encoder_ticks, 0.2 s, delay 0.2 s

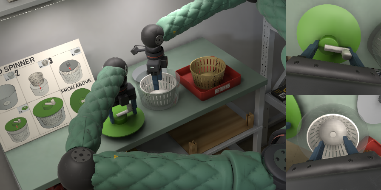R joints 111 29 -100 107 -72 86 -132, 701 2 949, 0 0 -100, 46 -89 0, 58. L joints 110 47 -104 111 103 -86 39, 720 196 907, 0 0 -100, -39 -92 0, 84. Torso joints 467. Camera -256 1076 1963, 56 -57 -60, -77 -63 -11
3315,2379,915,3261,1225,3023,543,58,3305,2588,866,3314,3216,1066,2492,84,467

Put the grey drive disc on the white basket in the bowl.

3334,2399,921,3180,1245,3068,450,58,3305,2587,866,3312,3217,1066,2492,74,467
